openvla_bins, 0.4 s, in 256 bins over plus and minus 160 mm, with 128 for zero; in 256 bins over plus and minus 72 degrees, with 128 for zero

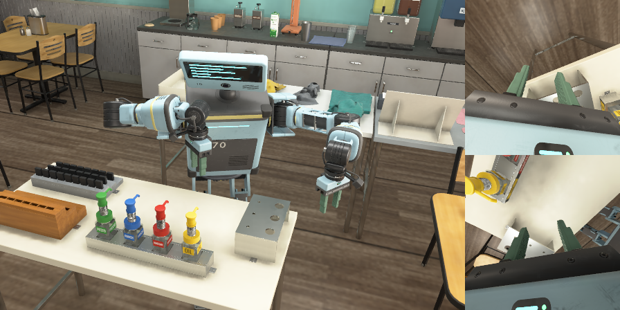R -119 45 1460, -3 88 48, -51 -42 75, 53. L 328 174 1418, -3 87 49, -83 26 -50, 48. Base. Camera 1049, 3 -87 -49

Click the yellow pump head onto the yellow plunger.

128 126 131 128 128 128 123 128 128 128 128 128 128 111 128 128 128
